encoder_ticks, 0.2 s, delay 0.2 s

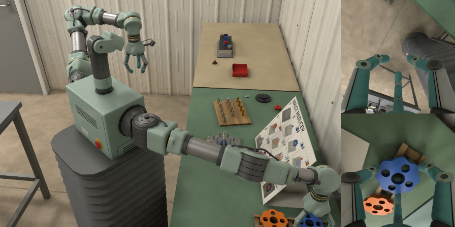R joints 87 71 -119 46 -90 79 -92, 395 -709 891, 0 0 -100, -77 -64 0, 93, tips 0 -51 146, 49 27 147, -49 28 146. L joints 142 52 -118 125 -90 104 -46, 354 250 1195, 0 0 -100, 22 -97 0, 45, tips 0 31 147, 27 -15 147, -27 -15 147. Torso joints 426. Base. Camera -473 -949 1965, 53 61 -59, 74 -67 -4
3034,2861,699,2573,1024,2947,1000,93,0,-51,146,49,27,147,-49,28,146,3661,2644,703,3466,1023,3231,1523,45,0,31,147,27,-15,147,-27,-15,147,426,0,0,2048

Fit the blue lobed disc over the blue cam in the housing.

3059,2871,694,2590,1003,2962,1006,76,0,-26,142,12,7,137,-13,7,137,3662,2645,702,3467,1023,3232,1522,45,0,31,147,27,-16,147,-27,-15,147,426,0,0,2048
